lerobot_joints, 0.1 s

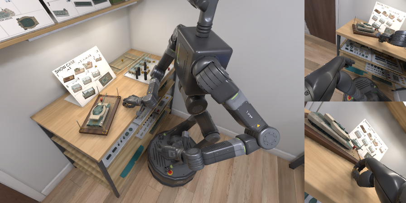R joints 23 12 -75 98 -33 -110 92, 373 -83 14, 26 -31 -91, 79 -48 39, 8, tips 20 62 114, 22 87 126, 2 83 128, -10 41 66, -21 39 59. L joints -50 26 27 123 86 -63 -6, 153 259 54, -21 -73 -66, -97 9 21, 96, tips 15 12 123, 21 -106 124, 4 -106 125, -13 -107 122, -28 -104 102. Torso joints 394. Base. Camera 304 679 804, -9 -71 -70, -99 12 1
{"right_j1.pos": 23.2, "right_j2.pos": 12.5, "right_j3.pos": -74.6, "right_j4.pos": 98.0, "right_j5.pos": -33.3, "right_j6.pos": -110.5, "right_j7.pos": 91.6, "right_grip.pos": 9, "right_thumb_x.pos": 20.1, "right_thumb_y.pos": 61.8, "right_thumb_z.pos": 114.4, "right_index_x.pos": 22.2, "right_index_y.pos": 87.0, "right_index_z.pos": 126.2, "right_middle_x.pos": 2.5, "right_middle_y.pos": 83.5, "right_middle_z.pos": 127.5, "right_ring_x.pos": -10.2, "right_ring_y.pos": 40.7, "right_ring_z.pos": 66.3, "right_little_x.pos": -21.2, "right_little_y.pos": 39.4, "right_little_z.pos": 59.2, "left_j1.pos": -50.4, "left_j2.pos": 26.4, "left_j3.pos": 27.0, "left_j4.pos": 123.0, "left_j5.pos": 86.3, "left_j6.pos": -63.3, "left_j7.pos": -5.7, "left_grip.pos": 100, "left_thumb_x.pos": 15.1, "left_thumb_y.pos": 12.0, "left_thumb_z.pos": 123.1, "left_index_x.pos": 21.1, "left_index_y.pos": -105.7, "left_index_z.pos": 124.2, "left_middle_x.pos": 4.0, "left_middle_y.pos": -106.2, "left_middle_z.pos": 125.3, "left_ring_x.pos": -12.5, "left_ring_y.pos": -106.9, "left_ring_z.pos": 121.5, "left_little_x.pos": -28.1, "left_little_y.pos": -104.4, "left_little_z.pos": 102.2, "t1.pos": 394.3, "forward.pos": 0.0, "left.pos": 0.0, "turn_left.pos": 0.0}

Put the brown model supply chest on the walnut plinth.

{"right_j1.pos": 22.2, "right_j2.pos": 13.4, "right_j3.pos": -71.3, "right_j4.pos": 103.3, "right_j5.pos": -35.6, "right_j6.pos": -110.0, "right_j7.pos": 84.9, "right_grip.pos": 0, "right_thumb_x.pos": 20.7, "right_thumb_y.pos": 72.3, "right_thumb_z.pos": 106.6, "right_index_x.pos": 22.4, "right_index_y.pos": 81.0, "right_index_z.pos": 126.3, "right_middle_x.pos": 2.5, "right_middle_y.pos": 75.9, "right_middle_z.pos": 126.3, "right_ring_x.pos": -10.2, "right_ring_y.pos": 40.7, "right_ring_z.pos": 66.3, "right_little_x.pos": -20.8, "right_little_y.pos": 39.4, "right_little_z.pos": 59.2, "left_j1.pos": -50.4, "left_j2.pos": 26.3, "left_j3.pos": 27.0, "left_j4.pos": 122.9, "left_j5.pos": 86.3, "left_j6.pos": -63.3, "left_j7.pos": -5.8, "left_grip.pos": 100, "left_thumb_x.pos": 15.0, "left_thumb_y.pos": 12.0, "left_thumb_z.pos": 123.1, "left_index_x.pos": 21.1, "left_index_y.pos": -105.6, "left_index_z.pos": 124.2, "left_middle_x.pos": 4.0, "left_middle_y.pos": -106.2, "left_middle_z.pos": 125.3, "left_ring_x.pos": -12.6, "left_ring_y.pos": -106.9, "left_ring_z.pos": 121.5, "left_little_x.pos": -28.1, "left_little_y.pos": -104.4, "left_little_z.pos": 102.2, "t1.pos": 394.7, "forward.pos": -0.2, "left.pos": -0.1, "turn_left.pos": 0.0}
